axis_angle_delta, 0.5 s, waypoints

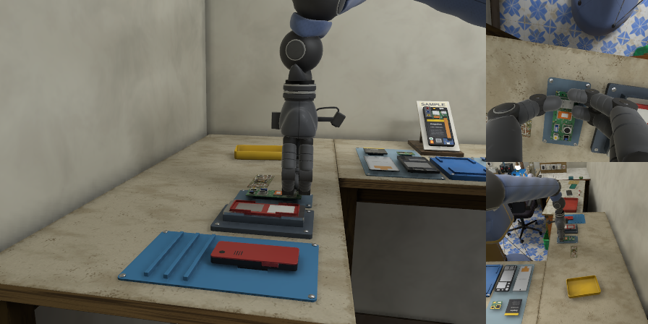R 639 -202 19, 0 -1 -100, -11 99 -1, 12, tips 0 -20 159, 15 10 159, -15 19 160. Camera 573 552 251, 22 -95 -23, -97 -22 1

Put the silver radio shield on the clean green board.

position: 0.0 0.0 -0.4; gripper: 0.9; thumb: 0.0 0.2 -0.1; index: 0.0 0.0 0.0; middle: 0.0 -0.2 -0.1
